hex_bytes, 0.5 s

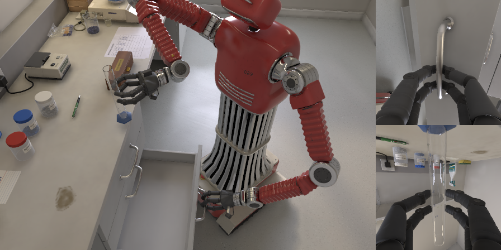R -247 712 826, -91 9 -41, 41 6 -91, 24, tips 18 -20 146, 18 20 146, -18 20 146, -18 -20 146. L 75 1284 720, -91 38 13, -38 -92 6, 0, tips 18 7 145, 18 -2 145, -18 -2 145, -18 7 146. Camera 1788, 0 73 69, 100 0 0

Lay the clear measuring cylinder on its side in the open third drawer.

A86BD85DE63CB405EEED18007F380280081780A80081780B8007F480C800800800800800800FFF800800800800800800800800800800800800
